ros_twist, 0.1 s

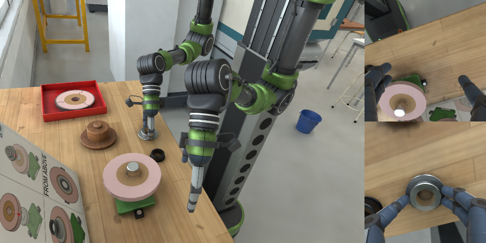R 352 12 22, 0 0 -100, -25 -97 0, 55, tips 0 -37 145, 12 36 146, -12 36 147. L 378 352 153, 0 0 -100, 42 91 0, 117, tips 0 68 145, 12 -66 147, -12 -66 146. Base. Camera 603 631 577, -43 -68 -60, -89 43 15

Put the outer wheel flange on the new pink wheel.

right_twist: {linear: {x: 0.000, y: 0.000, z: 0.000}, angular: {x: 0.00, y: 0.00, z: 0.00}}
right_gripper: {position: 0.048}
right_thumb: {thumb_x: 0.000, thumb_y: 0.030, thumb_z: 0.000}
right_index: {index_x: 0.000, index_y: -0.042, index_z: -0.002}
right_middle: {middle_x: 0.000, middle_y: -0.030, middle_z: -0.003}
left_twist: {linear: {x: 0.000, y: 0.000, z: 0.000}, angular: {x: 0.00, y: 0.00, z: 0.00}}
left_gripper: {position: 0.117}
left_thumb: {thumb_x: 0.000, thumb_y: 0.000, thumb_z: 0.000}
left_index: {index_x: 0.000, index_y: 0.000, index_z: 0.000}
left_middle: {middle_x: 0.000, middle_y: 0.000, middle_z: 0.000}
cmd_vel: {linear: {x: 0.000, y: 0.000}, angular: {z: 0.00}}
